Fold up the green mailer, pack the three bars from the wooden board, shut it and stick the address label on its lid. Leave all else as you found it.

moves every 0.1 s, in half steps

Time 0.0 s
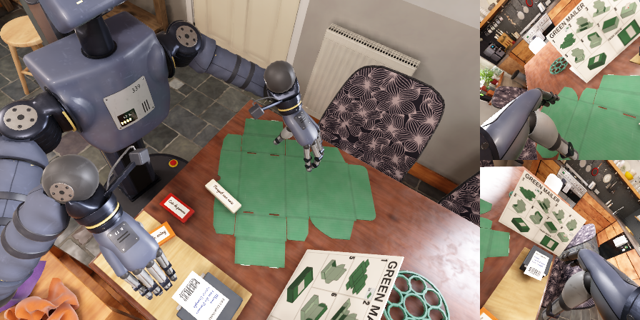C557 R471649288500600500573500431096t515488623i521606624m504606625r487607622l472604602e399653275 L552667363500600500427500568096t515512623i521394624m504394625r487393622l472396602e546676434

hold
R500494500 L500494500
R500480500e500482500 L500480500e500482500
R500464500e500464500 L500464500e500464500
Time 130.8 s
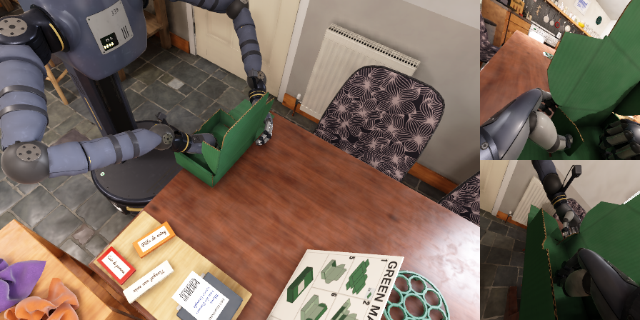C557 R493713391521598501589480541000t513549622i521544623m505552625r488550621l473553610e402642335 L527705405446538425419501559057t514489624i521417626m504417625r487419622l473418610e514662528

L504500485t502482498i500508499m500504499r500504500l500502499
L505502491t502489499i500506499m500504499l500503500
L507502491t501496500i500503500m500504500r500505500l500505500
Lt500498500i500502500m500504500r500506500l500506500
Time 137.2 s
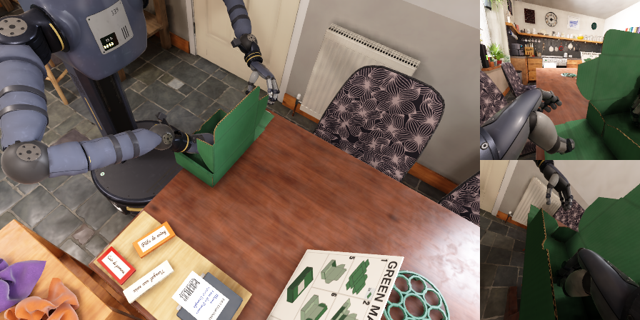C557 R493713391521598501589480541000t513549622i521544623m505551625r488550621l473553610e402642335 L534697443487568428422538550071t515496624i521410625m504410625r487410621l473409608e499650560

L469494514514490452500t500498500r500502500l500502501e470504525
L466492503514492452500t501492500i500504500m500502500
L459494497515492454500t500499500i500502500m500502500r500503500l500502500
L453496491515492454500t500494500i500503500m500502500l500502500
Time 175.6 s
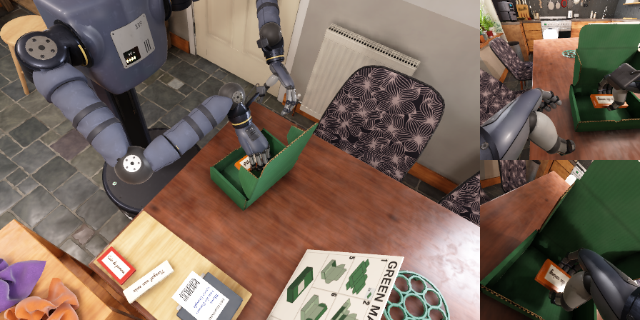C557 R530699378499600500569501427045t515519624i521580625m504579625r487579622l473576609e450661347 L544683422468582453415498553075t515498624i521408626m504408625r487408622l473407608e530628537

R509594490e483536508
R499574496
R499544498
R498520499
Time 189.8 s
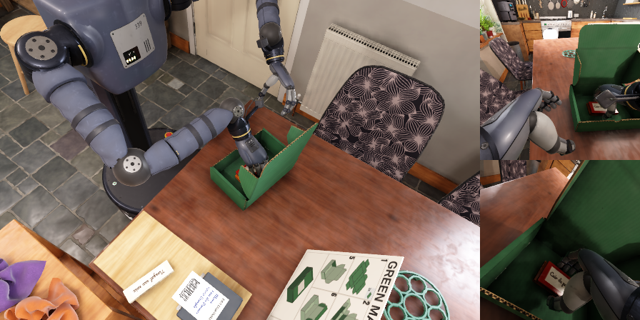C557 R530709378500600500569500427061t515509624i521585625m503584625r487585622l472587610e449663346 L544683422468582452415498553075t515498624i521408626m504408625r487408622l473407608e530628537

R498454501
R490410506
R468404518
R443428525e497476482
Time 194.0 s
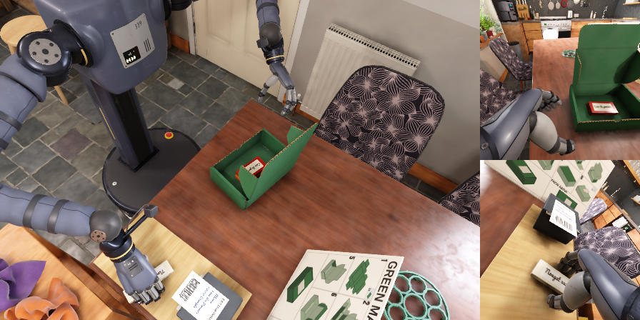C557 R459712290500600500562500422055t515512624i521581625m504582625r487581622l473582610e367642323 L544683422468582452415498553075t515498624i521408626m504408625r487408622l473407608e530628537

Rt501519497i500490499m500495499
Rt501515498m500495499
Rt500511498i500492499m500494499r500491500l500492500
Rt500509498i500491499m500494500r500490500l500490500
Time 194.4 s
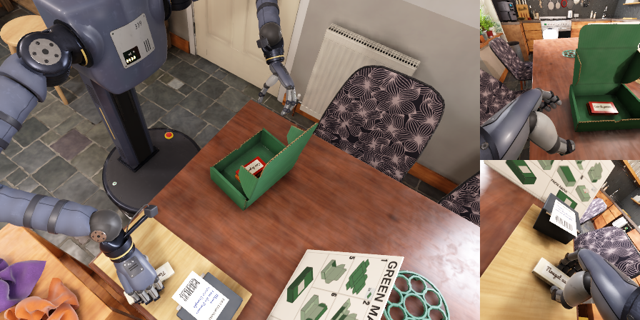C557 R459712290500600500562500422033t516527623i521574625m505576624r487579622l472580610e367642323 L544683422468582453415498553075t515498624i521408626m504408625r487408622l473407608e530628537

Rt501509498i500490499m500494500r500491500
Rt501510498r500498500l500495500
Rt501512497i499490498r500498499
Rt501513497m500496499l500498500
Rl500498500
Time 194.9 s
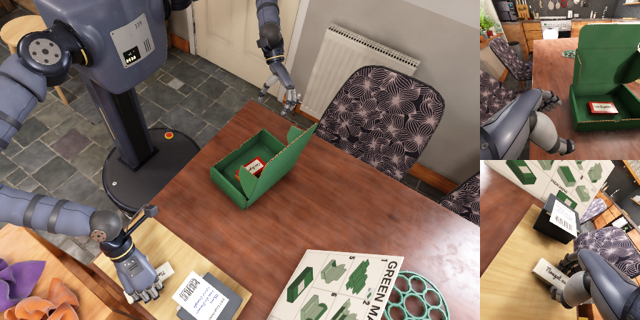C557 R459712290500600500563500422032t516526623i521573625m504573625r487572621l472570610e367642323 L544683422468582452415498553075t515498624i521408626m504408625r487408622l473407608e530628537

hold
hold
R499456504
R496414515
R490408543500498500500
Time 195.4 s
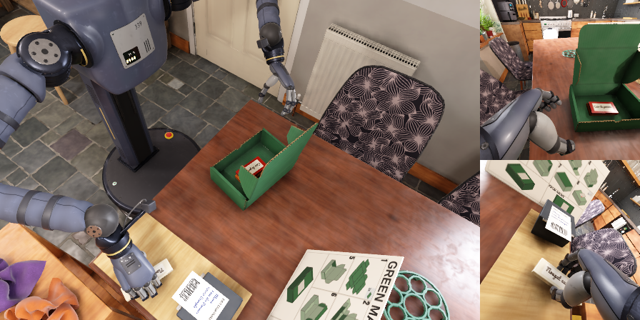C557 R459703291500600500562500422032t516526623i520573625m504573625r487572621l472569610e364639323 L544683421468582453415498553075t515498624i521408626m504408625r487408622l473407608e530628537

R483430574500496500500r501500500
R484452593500494500500
R490468601
R508478604502496501500
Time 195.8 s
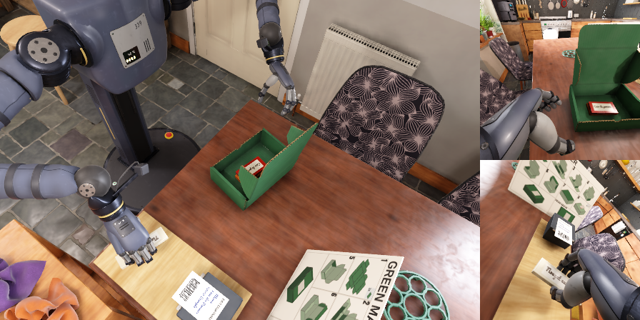C557 R456692310500600500565500424032t516526624i520572625m504573625r488573621l472569610e359635325 L544683422468582452415498553075t515498624i521408626m504408625r487408622l473407608e530628537

R526484605502496501500t500514496m500495499
R544488602500496500500
R554492594500496500500e588540475
R564496589
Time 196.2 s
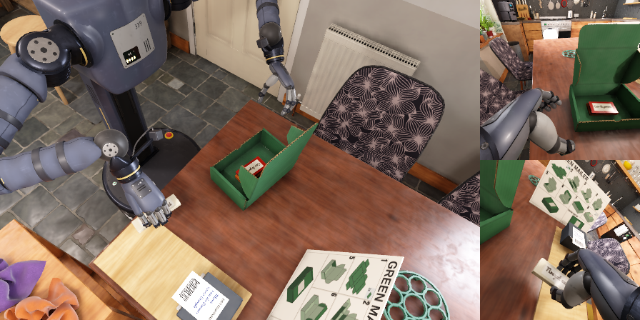C557 R464689332500600500567500426031t515526623i520573625m504572625r488573621l472569610e371642321 L544683422468582453415498553075t515498624i521408626m504408625r487408622l473407608e530628537

R572498585500498500500
R574498583
R575498582500496500500
R575498582
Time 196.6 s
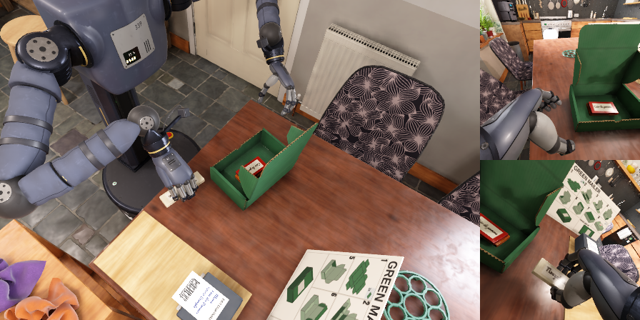C557 R480689350500600500568500427031t515526623i520573625m504572625r488573621l472569610e398652320 L544683422468582453415498553075t515498624i521408626m504408625r487408622l473407608e530629537

R575500580e626524525
R578500578e623516535
R578498576e615514543
R581498575e608510552
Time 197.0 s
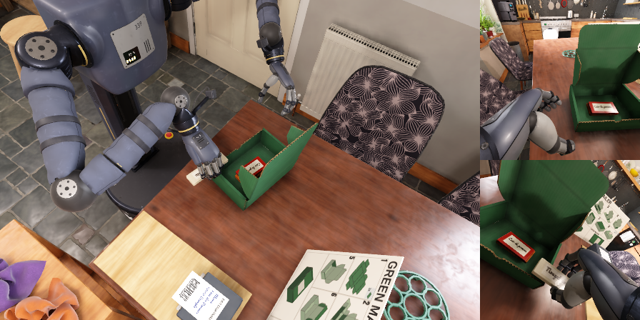C557 R497689367500600500569500427031t515526623i520573625m504572625r488573621l472569610e425657327 L544683422468582453415498553075t515498624i521408626m504408625r487408622l473407608e530628537

R582500571e601506556
R588500564e593500560
R592504551e579496558
R595510517e558492546
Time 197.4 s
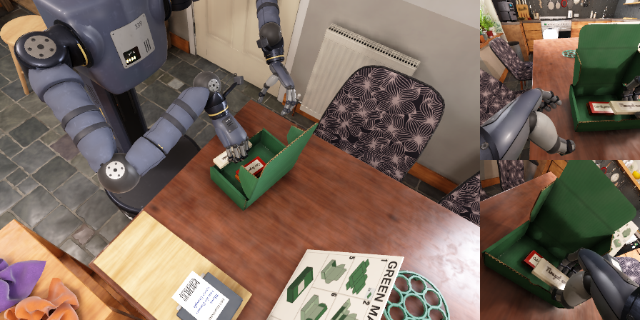C557 R516689381500600500569500427031t515526623i520573625m504572625r488573621l472569610e446657340 L544683422468582452415498553075t515498624i521408626m504408625r487408622l473407608e530628537

R591522486e535494529
R565554475t501514497i501490499r499500500
R533582480
R511572491
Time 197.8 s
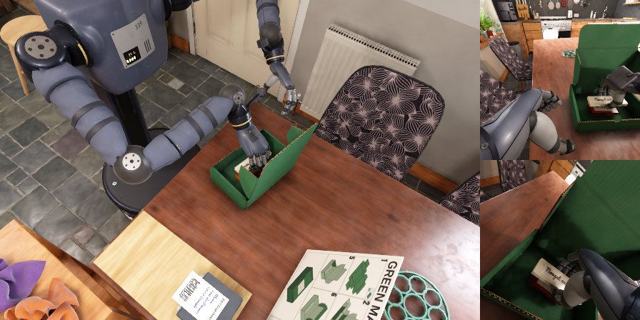C557 R530700378499600500569500427031t515526624i521572626m504572625r487573621l472569610e450659346 L544683422468582453415498553075t515498624i521408626m504408625r487408622l473407608e530628537

R501544496
R499520498
R499508498
hold
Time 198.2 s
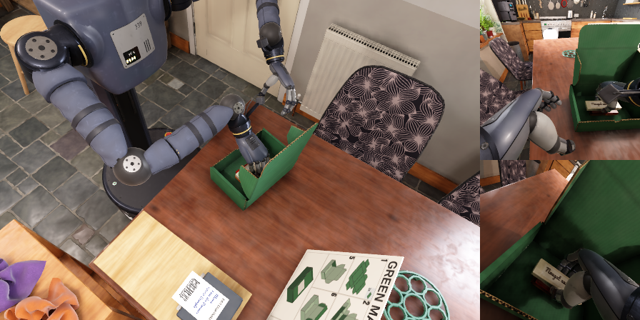C557 R531706378500600500569500427031t515526624i522572626m504572625r487573621l472569610e449662346 L544683422468582452415498553075t515498624i521408626m504408625r487408622l473407608e530628537

hold
Rt502515496i499491498
hold
Rt501511497i499493498m500496499
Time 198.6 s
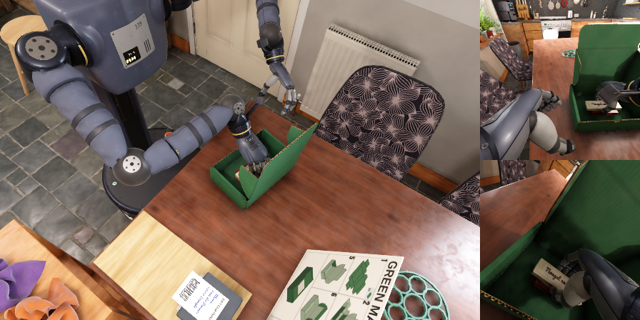C557 R531706378500600500569500427031t516526624i521572626m504572625r487573621l472569610e449662346 L544683422468582452415498553075t515498624i521408626m504408625r487408622l473407608e530628537

Rt500504500i500498500m500499500
Rt500499500i501501500m500501500r500501500l500501500
Rt500498500i501502500m500502500r500503500l500503500
Rt500497500i501503500m500503500r500504500l500504500
Rt500496500i500504500m500504500r500505500l500505500
